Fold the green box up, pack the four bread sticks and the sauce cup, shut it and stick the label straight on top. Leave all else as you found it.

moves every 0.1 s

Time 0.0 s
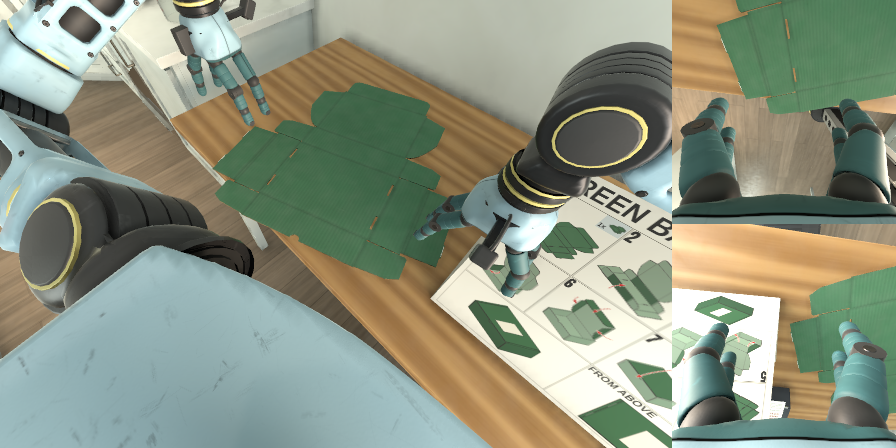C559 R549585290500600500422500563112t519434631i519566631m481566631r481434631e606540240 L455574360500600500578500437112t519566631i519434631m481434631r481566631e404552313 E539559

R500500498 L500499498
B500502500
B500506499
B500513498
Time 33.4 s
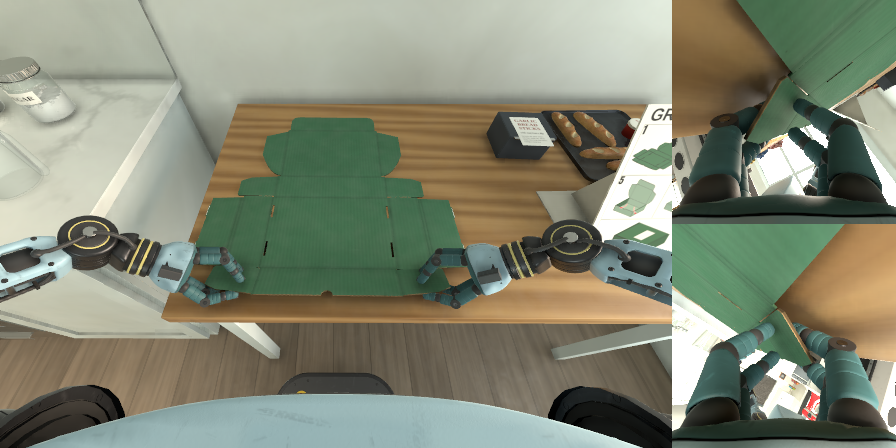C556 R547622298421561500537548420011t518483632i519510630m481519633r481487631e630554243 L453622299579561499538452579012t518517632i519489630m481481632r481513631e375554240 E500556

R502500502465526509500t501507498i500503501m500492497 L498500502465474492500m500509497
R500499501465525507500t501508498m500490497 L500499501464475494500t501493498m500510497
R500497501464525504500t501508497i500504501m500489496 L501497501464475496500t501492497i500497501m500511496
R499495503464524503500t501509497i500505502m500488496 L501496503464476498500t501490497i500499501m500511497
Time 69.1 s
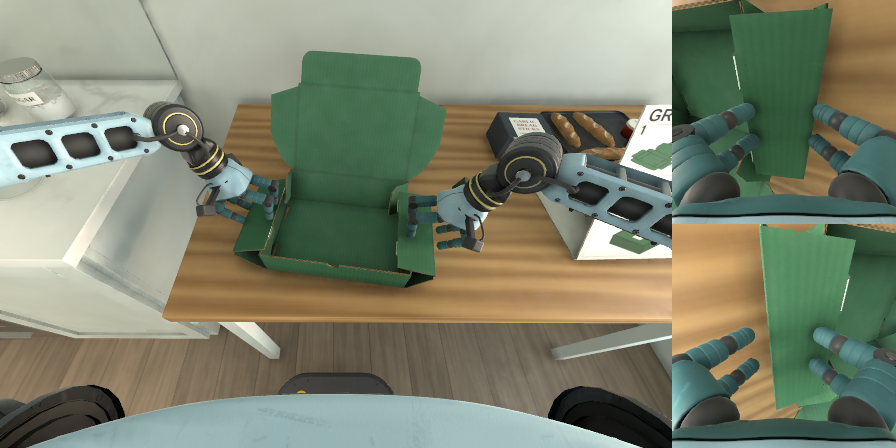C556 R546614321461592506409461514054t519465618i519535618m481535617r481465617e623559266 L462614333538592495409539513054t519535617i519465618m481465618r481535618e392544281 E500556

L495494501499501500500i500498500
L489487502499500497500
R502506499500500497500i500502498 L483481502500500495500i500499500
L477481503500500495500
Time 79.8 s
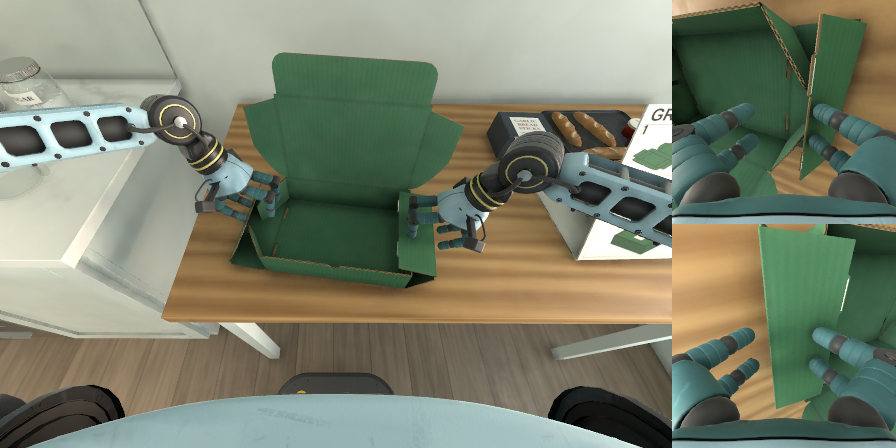C556 R546614320462592506409461513054t519465618i519535618m481535618r481465617e624558265 L464610331539592494409539512054t519535618i519465618m481465618r481535618e393539281 E500556

L495514500
L495514500
L497512500
hold
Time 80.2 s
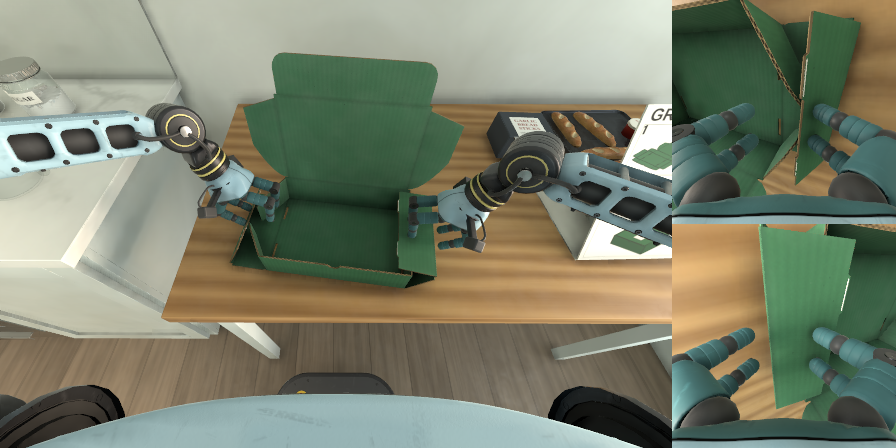C556 R546614320462592506409461513054t519465618i519535618m481535618r481465617e624558265 L463615332537593494408538512054t519535618i519465618m481465618r481534617e393540281 E500556

Lr500501501
L500502500
hold
Lr500501501
Lr500501501
R501505499m500502499 L499498500
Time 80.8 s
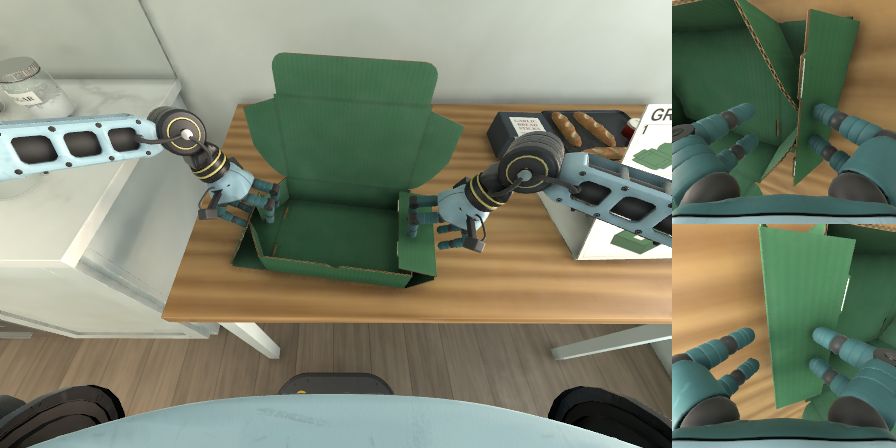C556 R546614320462592506409461513054t519465618i519535618m481535618r481465617e624558265 L462615332537593495408538512054t519535618i519465618m481465618r481535618e393540282 E500556

R500503499 L496494500
R500501499500499498500 L491487500
R500499500500499500500 L485480501500500499500
R500497499m500502500 L477476502500500497500
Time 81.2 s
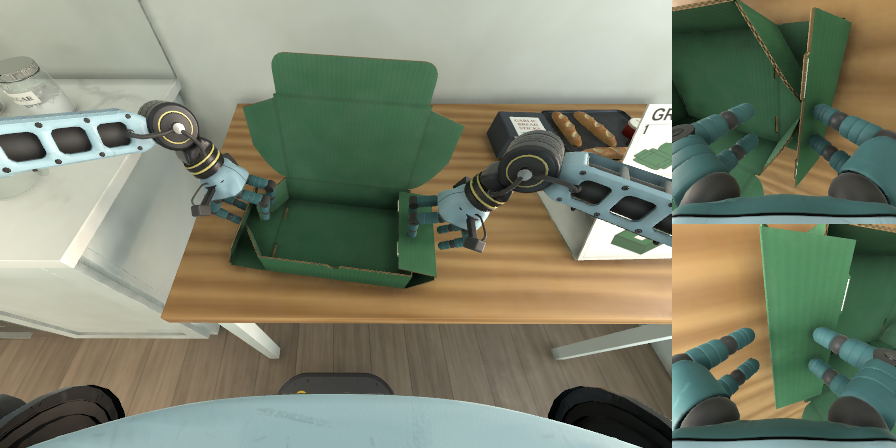C556 R546614320462592505409461513054t519465618i519536618m481534617r481465617e623558265 L460612332538593495408538512054t519535618i519465618m481465618r481535618e391539279 E500556

R500495499m500501500 L468474504500500495500
R500494499 L460476505499500494500
R500494499500500501500 L452482505499500494500
R499494499 L451491505499500495500
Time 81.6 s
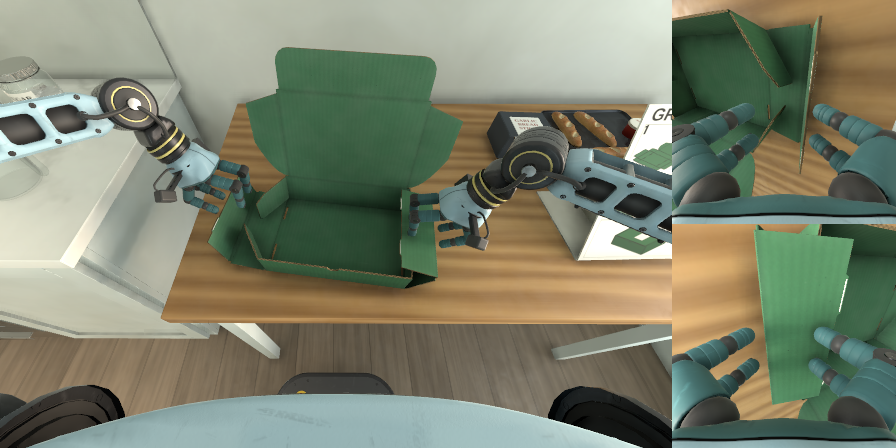C556 R546612320461592505409461513055t519465618i519536619m481535617r481465617e624558265 L449605333543590494411543512054t519535618i519465618m481465618r481536618e386540272 E500556

R499495499i500500499 L454499505499500496500
R499495499 L463506504499500496500e495506493
L473511503499500495500e497503495
R500497500 L483511502e499503499
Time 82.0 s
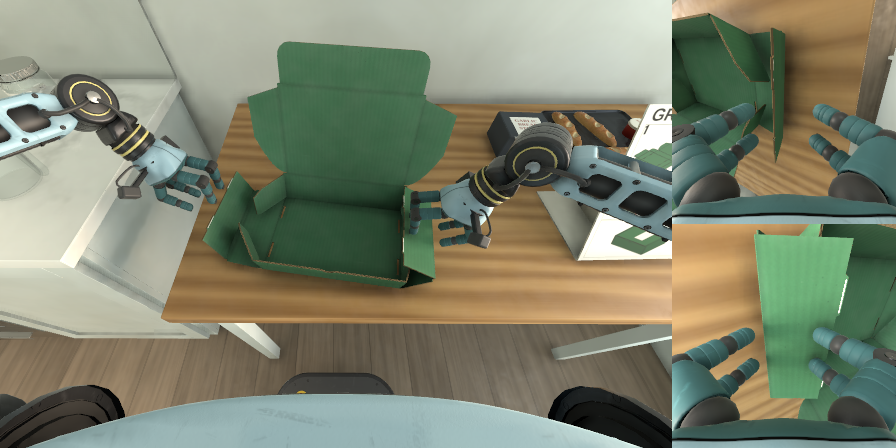C556 R546611320460592505409460513054t519465618i519535618m481535617r481465617e624558264 L436605335548588493413548511054t519535618i519465618m481465618r481536618e383543268 E500556

Ri500501500
L496503500500500499500
hold
R500500499
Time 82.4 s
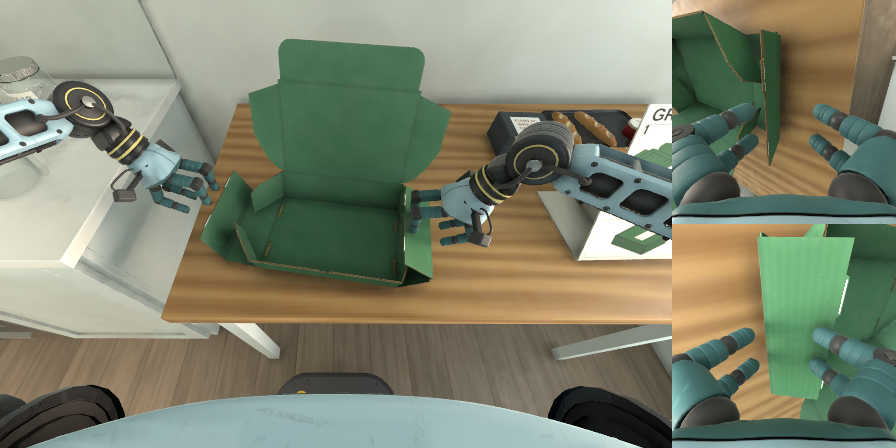C556 R546610320460592505409460513054t519465618i519535618m481534617r481465617e624557265 L434607335550586493414550511054t519535618i519465618m481465618r481536618e383543268 E500556

Rm500501501
hold
R499502499501501503500 L496502501501501502500
R498504499502502509500 L487507505501502506500
R497506499502502514500i500501500 L482514507501502509500
